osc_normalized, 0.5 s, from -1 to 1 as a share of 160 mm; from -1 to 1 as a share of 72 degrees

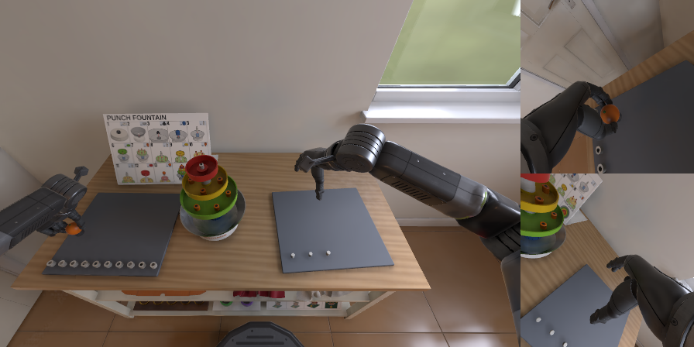R 475 -138 1011, 0 0 -100, 94 34 0, 96, tips 15 -11 123, 23 105 124, 6 105 126, -10 40 66, -21 39 60. L 425 616 839, 0 0 -100, 10 -99 0, 35, tips 15 -23 124, 24 -72 125, 6 -72 125, -10 -41 57, -22 -41 52. Base. Head 0 46. Camera 74 2 1461, 69 0 -72, 0 -100 0

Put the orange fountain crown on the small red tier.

[-0.002, -0.002, 0.001, 0.000, 0.000, 0.000, -1.00, 0.000, 0.000, 0.000, 0.000, 0.000, 0.000, 0.000, 0.000, 0.000, 0.000, 0.000, 0.000, 0.000, 0.000, 0.000, 0.100, -0.597, 0.417, 0.000, 0.004, -0.169, 0.58, 0.000, 0.000, 0.000, 0.000, 0.000, 0.000, 0.000, 0.000, 0.000, -0.004, -0.014, -0.012, 0.000, 0.000, 0.000, 0.000, 0.000, 0.000, 0.000, 0.000]
